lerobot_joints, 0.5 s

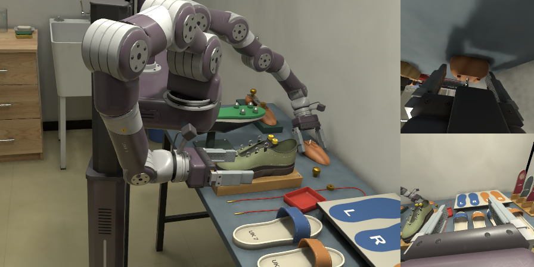R joints 120 55 29 120 -129 -70 157, 172 -323 1080, 97 23 -7, 23 -97 8, 94. L joints 26 101 16 15 -132 -61 -121, 573 278 827, 26 -60 -76, 91 41 -1, 94. Torso joints 863. Base. Camera -2 -1139 1563, 9 89 -44, 99 -5 10
{"right_j1.pos": 119.8, "right_j2.pos": 55.5, "right_j3.pos": 29.0, "right_j4.pos": 120.0, "right_j5.pos": -128.9, "right_j6.pos": -69.8, "right_j7.pos": 156.8, "right_grip.pos": 100, "left_j1.pos": 26.1, "left_j2.pos": 101.4, "left_j3.pos": 15.8, "left_j4.pos": 14.8, "left_j5.pos": -131.8, "left_j6.pos": -60.9, "left_j7.pos": -121.3, "left_grip.pos": 100, "t1.pos": 863.4, "forward.pos": 0.0, "left.pos": 0.0, "turn_left.pos": 0.0}

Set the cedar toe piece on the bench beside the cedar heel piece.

{"right_j1.pos": 119.8, "right_j2.pos": 55.5, "right_j3.pos": 29.0, "right_j4.pos": 120.0, "right_j5.pos": -128.9, "right_j6.pos": -69.8, "right_j7.pos": 156.8, "right_grip.pos": 100, "left_j1.pos": 26.1, "left_j2.pos": 102.4, "left_j3.pos": 14.8, "left_j4.pos": 14.6, "left_j5.pos": -131.8, "left_j6.pos": -60.9, "left_j7.pos": -121.1, "left_grip.pos": 57, "t1.pos": 863.4, "forward.pos": -0.2, "left.pos": 0.0, "turn_left.pos": 0.0}
